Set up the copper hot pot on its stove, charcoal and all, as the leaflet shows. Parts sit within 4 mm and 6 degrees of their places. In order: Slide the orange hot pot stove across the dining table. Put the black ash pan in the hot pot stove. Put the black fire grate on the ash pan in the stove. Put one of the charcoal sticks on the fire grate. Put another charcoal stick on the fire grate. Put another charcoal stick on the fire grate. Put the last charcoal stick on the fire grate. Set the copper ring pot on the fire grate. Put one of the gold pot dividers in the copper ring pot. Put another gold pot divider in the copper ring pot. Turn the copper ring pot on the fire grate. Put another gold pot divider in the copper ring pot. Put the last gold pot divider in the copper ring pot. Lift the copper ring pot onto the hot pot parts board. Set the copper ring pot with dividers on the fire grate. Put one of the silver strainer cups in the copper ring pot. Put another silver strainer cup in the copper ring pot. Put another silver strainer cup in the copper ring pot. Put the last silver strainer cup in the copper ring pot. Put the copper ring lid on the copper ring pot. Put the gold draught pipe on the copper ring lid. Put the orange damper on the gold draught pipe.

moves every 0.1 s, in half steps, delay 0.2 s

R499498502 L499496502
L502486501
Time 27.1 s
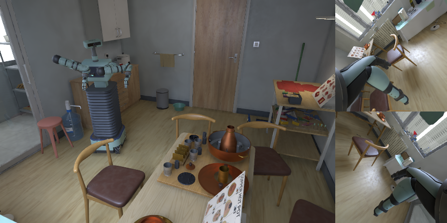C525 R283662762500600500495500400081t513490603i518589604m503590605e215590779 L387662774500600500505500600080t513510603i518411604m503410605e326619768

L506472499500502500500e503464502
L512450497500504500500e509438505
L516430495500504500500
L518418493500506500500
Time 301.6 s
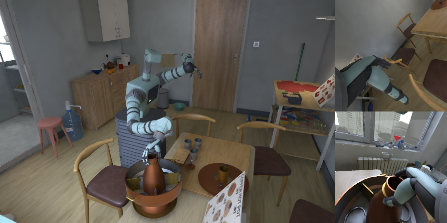C525 R479658450515585449409491459044t506514604i519568605m502571606e443650531 L563629734500600501412500547080t513510603i518411604m503410605e540593679

R497498508
R495494509
R497492510
hold
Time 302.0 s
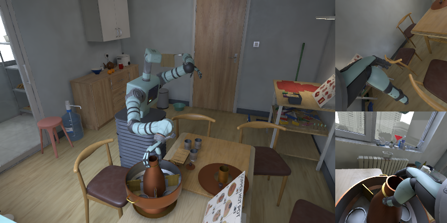C525 R479660450515585449409491459044t507514604i519568605m502571606e443651532 L562629734500600500412500547080t513510603i518411604m503410605e540593678

hold
R497486508
hold
hold
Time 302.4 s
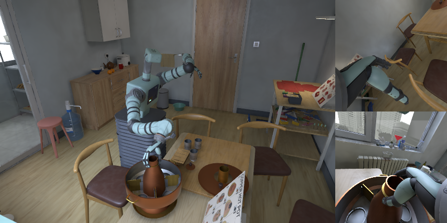C525 R479661450515585449409491459044t507514604i519568605m502571606e443651532 L562630734500600500412500547080t513510603i518411604m503410605e540593678

hold
R495484509
hold
hold
hold
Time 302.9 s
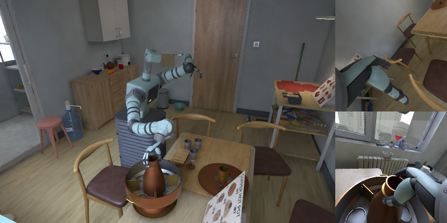C525 R479660450515585449409491459044t507514604i519568605m502571606e443651532 L563629734500600501412500547080t513510603i518411604m503410605e540593678

R497484510
hold
R497484508
hold
Rt508540485
hold
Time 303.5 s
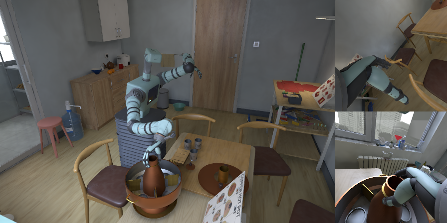C525 R479660450515585449409491459044t506514604i519568605m502571606e443651532 L563629734500600501412500547080t513510603i518411604m503410605e540593678

R497494508t505528493i498481497m501489498
Rt502507500i500496500m500497500
R497492508t501499500i500501500m500501500
Rt500499500i500501500m500501500
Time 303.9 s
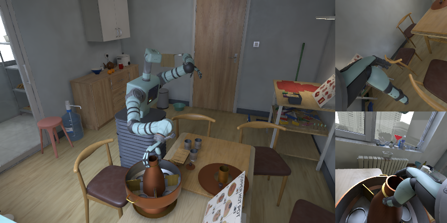C525 R479660450515585449409491459046t506512604i520569606m502572606e443651532 L563630735500600500412500547080t513510603i518411604m503410605e540593678

Rt501499500i500502500m500502500
Rt501499500i500502500m500502500
Rt502493500i499506500m501506500
Rt505486500i499511500m501513499
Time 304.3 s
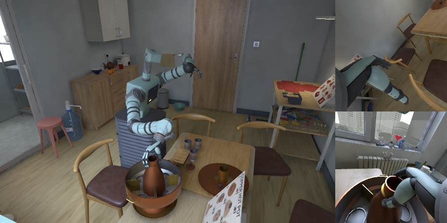C525 R479660450515585449409491459051t506510604i520572606m502574606e443651532 L562630735500600500412500547080t513510603i518411604m503410605e540593678

Rt506485500i499512500m502516499
Rt504491500i499507499m501508499
Rt502497500i499500499m500500499
Rm500495500
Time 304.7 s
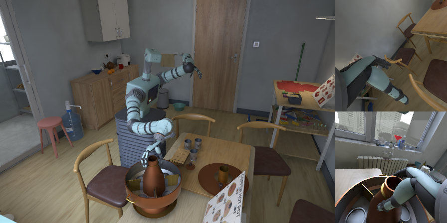C525 R479660451515585449409491459079t512495604i518584606m503588605e443651532 L562630735500600500412500547080t513510603i518411604m503410605e539593678

Rt501501500m500495500
hold
hold
hold
hold
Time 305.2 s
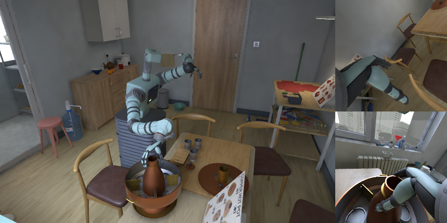C525 R479660451515585449409491459074t513496604i518582605m503583605e443651532 L562630735500600500412500547080t513510603i518411604m503410605e539593678

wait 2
R500498500
hold
R499498502
R498496503
hold
Rt500503500i500497500m500498500
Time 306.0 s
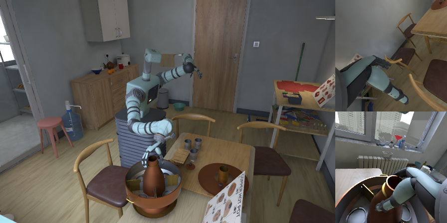C525 R479661450515585449409491459074t513496604i518582605m503583605e443651532 L562630735500600500412500547080t513510603i518411604m503410605e539593678

Rt500508500i500492500m500493500
Rt500513500i500487500m500488500
Rt500513500i500487500m500488500
Rt500513500i500487500m500488500
Rt500512500i500500501m500501500
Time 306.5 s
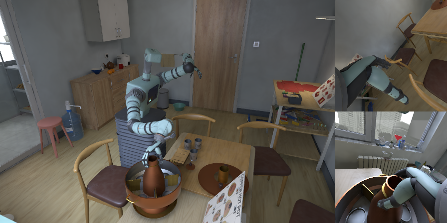C525 R479661450515585449409491459049t513509604i518570605m503572605e443651532 L562629734500600500412500547080t513510603i518411604m503410605e539593678

Rt500502500i500499500m500499500
Rt501518497i499488498m500494499
Rt502531490i499475494m501486497
Rt503538486i499470492m501483496
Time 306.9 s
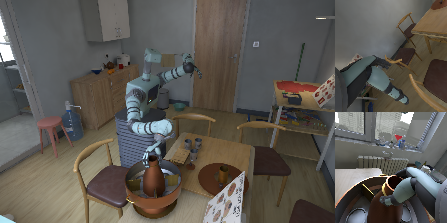C525 R479661450515585449409491459045t513514604i518569605m503572605e443651532 L563630735500600500412500547080t513510603i518411604m503410605e540593678

hold
Rt502532485i499478492m500481495
Rt499519491i499489497m500480495
Rt500517492i499489496m500488498
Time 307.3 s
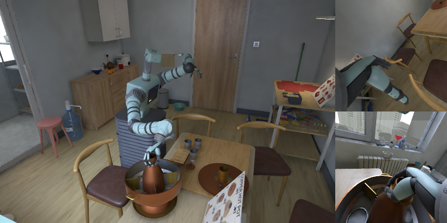C525 R479660450515585449409491459000t517539598i518546600m504558602e443650532 L563630735500600500412500547080t513510603i518411604m503410605e540593678

Rt499511496i499491498m499493500
Rt499507498i500494499m499495500
R499494504t498502500i501497500m499497500
R500490503t497497502i501500501m500498500
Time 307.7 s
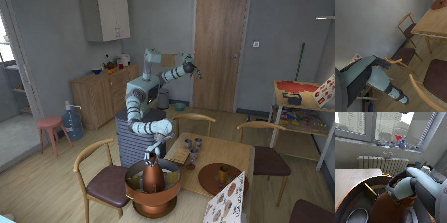C525 R479660450515585449409491459000t516538600i517546603m504554604e443650532 L562630735500600500412500547080t513510603i518411604m503410605e539593678

R500484503t497496502i500502501m500498500
R499480504t498496502i500502501
R499482504t498496502i500502501m500499501
Rt499491501i500508501m500503500
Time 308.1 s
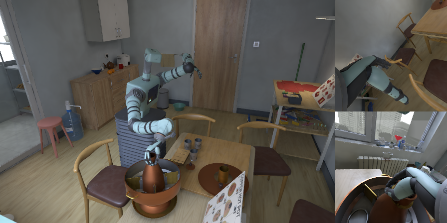C525 R479658449515585449409491459005t514534602i517547604m504554605e444649531 L562629734500600500412500547080t513510603i518411604m503410605e539593678

R498492506t499490501m500501500
Rt499491501i500508501m499503500
Rt500494501m499502500
Rm499502500
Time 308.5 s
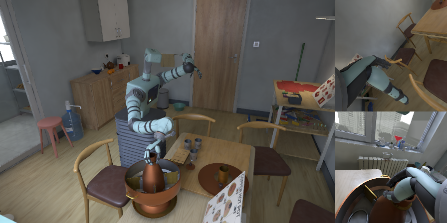C525 R479657450515585449409491459021t512523604i518556605m504557606e444649531 L562629735500600500412500547080t513510603i518411604m503410605e539593678

hold
Rt500496500i500504500m500504499
Rt500490500i500509500m500511499
Rt500486500i500514500m500518499
Rt500483500i500517500m500518500
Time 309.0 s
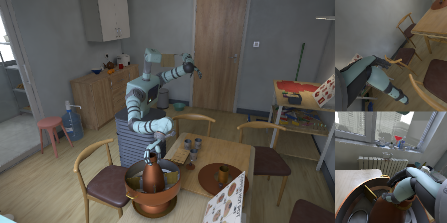C525 R479657450515585449409491459028t513519604i518560606m503561605e444649531 L562629735500600500412500547080t513510603i518411604m503410605e539593678

Rt500483500i500517500m500514500
hold
hold
hold
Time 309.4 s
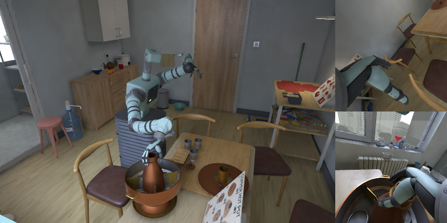C525 R479657450515585449409491459071t513498605i518582606m503582605e444649531 L562629735500600500412500547080t513510603i518411604m503410605e539593678

R498498506498498499500
R493500512496496495500
R488504519493494492500
R486504522493492489500
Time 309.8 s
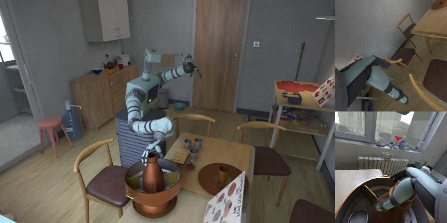C525 R479658450516584449410492458074t513496605i518583606m503583605e442651531 L563630735500600500412500547080t513510603i518411604m503410605e539593678

R488504521495492491500
R488506521495494491500
R490506520493494492500e474530510
R489504517493494492500e480530512
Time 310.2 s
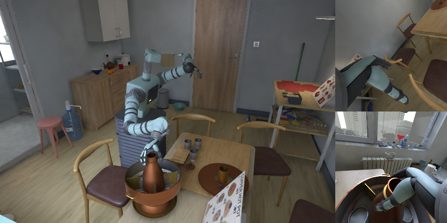C525 R477659454525580446412496453074t513496605i518583606m503583605e433657533 L562629735500600500412500547080t513510603i518411604m503410605e539593678

R492500514495496494500e485522509
R494498508
hold
hold
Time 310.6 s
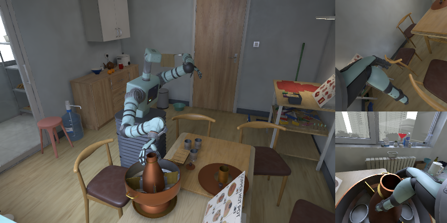C525 R475661457531576444414498450074t513496605i518583606m503583605e429662535 L562630735500600500412500547080t513510603i518411604m503410605e539593678

hold
Rt500505500i500496500m501494501
Rt500511500i500490500m501489501
Rt500511500i500490500m500488500
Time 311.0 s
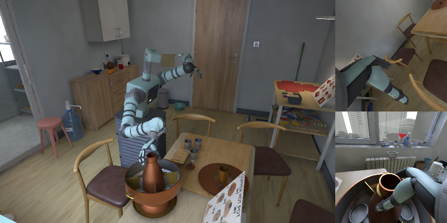C525 R475661457531577444413498450072t513497605i518582606m503582605e429661535 L562630735500600500412500547080t513510603i518411604m503410605e539593678

Rt500511500i500490500m500488500
Rt500502500i500490500m500488500
Rt500498500i500490500m500500499
Rt501514499i500495499m500496498
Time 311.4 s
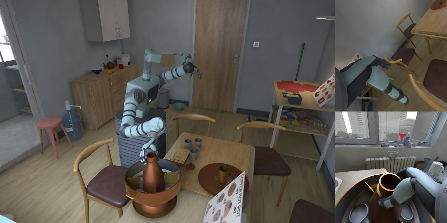C525 R475661457531577444413498450051t513506605i518570606m504570606e429661535 L562630735500600500412500547080t513510603i518411604m503410605e539593678

Rt502534494i500488498m500492498
Rt504548486i499478495m500486497
Rt504543487i499477495
Ri500476494m500484496
